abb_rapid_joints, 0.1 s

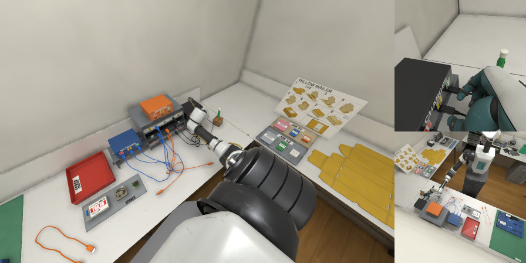R joints 13 34 70 -13 -58 119, 496 -614 128, 60 -12 -79, -20 -98 0, 16, tips 15 25 124, 15 69 126, 6 43 71, -10 41 63, -22 40 57. Torso joints 448. Base. Head -50 48. Camera 42 -66 748, 43 -51 -75, -77 -64 0
MoveAbsJ [12.9,33.7,69.8,-12.8,-57.8,118.8], vmax, fine, tool0;
g_MoveTo 15.9;
Set_thumb [15.3,25.2,124.1];
Set_index [15.1,69.0,125.5];
Set_middle [6.4,43.1,70.9];
Set_ring [-10.0,40.7,63.5];
Set_little [-21.7,39.6,56.9];
Set_torso [447.5];
Set_base [0.0,0.0,0.0];
Set_head [-49.9,48.0];

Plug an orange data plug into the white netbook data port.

MoveAbsJ [8.8,37.2,76.1,-4.0,-57.3,110.3], vmax, fine, tool0;
g_MoveTo 16.3;
Set_thumb [15.3,25.5,124.1];
Set_index [14.8,69.3,125.5];
Set_middle [6.3,43.0,73.2];
Set_ring [-10.0,40.4,65.1];
Set_little [-21.4,39.3,58.6];
Set_base [0.1,0.0,0.0];
Set_head [-49.7,48.1];
